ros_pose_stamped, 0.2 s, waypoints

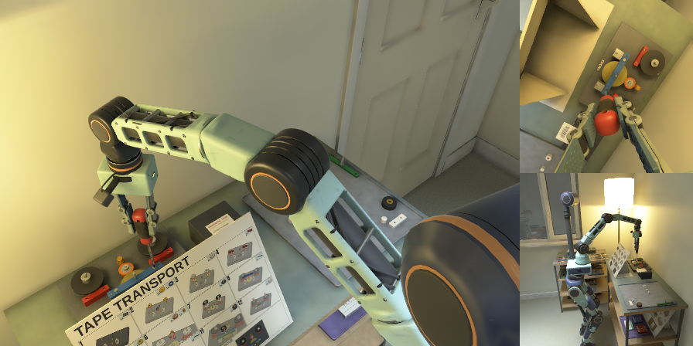R 618 175 249, 1 0 -100, 72 70 1, 31. Base. Camera -60 420 1056, 55 -46 -70, -65 -76 0
pose: {position: {x: 0.6185, y: 0.1752, z: 0.2492}, orientation: {x: 0.390, y: 0.921, z: 0.001, w: 0.006}}
gripper: {position: 0.0306}
base: {forward: 0.0000, left: 0.0000, turn_left: 0.000}

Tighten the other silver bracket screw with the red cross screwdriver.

pose: {position: {x: 0.6189, y: 0.1767, z: 0.2452}, orientation: {x: 0.424, y: 0.906, z: 0.004, w: 0.005}}
gripper: {position: 0.0220}
